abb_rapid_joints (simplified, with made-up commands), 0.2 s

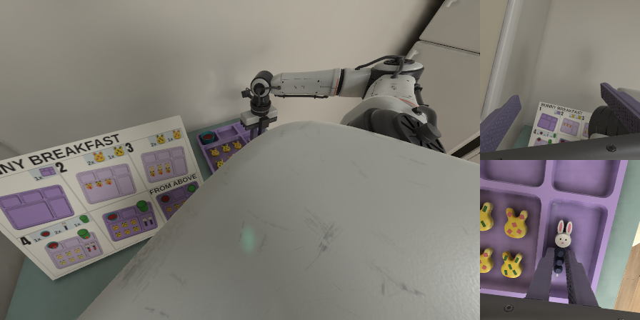R joints 111 100 -124 109 -98 79 43, 310 -515 868, 0 0 -100, -53 -85 0, 19. L joints -14 19 126 128 -23 102 10, 93 358 1248, 82 -52 24, -58 -73 37, 128. Torso joints 385. Base. Head -58 50. Camera 111 -65 1350, 34 -55 -77, -85 -53 0
T_ROB_R: MoveAbsJ [111.2,100.2,-123.6,108.8,-97.7,79.4,42.6], v10, fine, tool0;
T_ROB_R: g_MoveTo 18.7;
T_ROB_L: MoveAbsJ [-13.9,18.6,125.7,128.0,-23.4,102.2,10.0], v10, fine, tool0;
T_ROB_L: g_MoveTo 128.0;
Set_torso [385.5];
Set_base [0.0,0.0,0.0];
Set_head [-58.0,50.0];

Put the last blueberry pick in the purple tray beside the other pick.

T_ROB_R: MoveAbsJ [111.8,100.7,-121.0,109.6,-97.0,82.5,42.6], v100, fine, tool0;
T_ROB_R: g_MoveTo 29.2;
Set_base [0.1,0.0,0.0];
